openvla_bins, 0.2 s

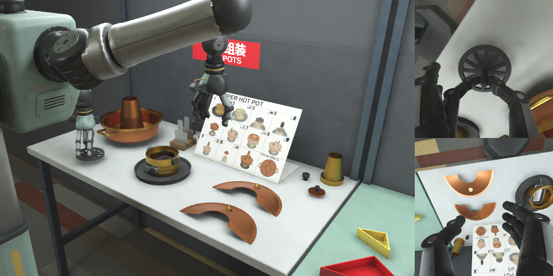R 20 -63 1186, -1 91 41, -77 -27 58, 69, tips 0 -44 145, 23 43 147, 0 42 147, -23 43 147. L -502 33 1610, 0 91 41, -1 -41 91, 8, tips 0 14 145, 23 -84 143, 0 -11 147, -23 -86 141. Base. Camera 748, 1 -92 -40

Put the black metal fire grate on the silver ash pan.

128 128 128 128 128 128 141 128 128 128 128 128 128 128 128 128 128 128 128 152 114 113 129 140 132 0 128 128 128 128 128 128 128 128 128 128 133 131 128 128 128
